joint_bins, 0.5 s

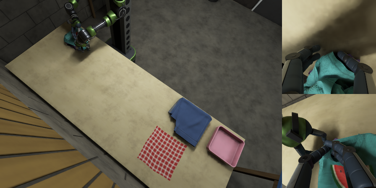R joints -15 -20 100 76 -53 43, 439 -4 101, 66 40 -64, 26 -92 -30, 0, tips 0 -4 145, 12 -1 146, -12 3 148. L joints -11 -3 88 31 -58 148, 449 75 20, -18 -17 -97, 79 -61 -4, 42, tips 0 30 146, 12 -29 147, -12 -29 146. Torso joints 721. Base. Camera 835 937 1113, -32 -15 -93, -62 78 8

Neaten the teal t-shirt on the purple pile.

128 128 128 128 128 128 0 128 128 128 128 128 128 128 128 128 126 124 132 127 129 130 85 128 128 128 128 128 128 128 128 128 128 128 128 128
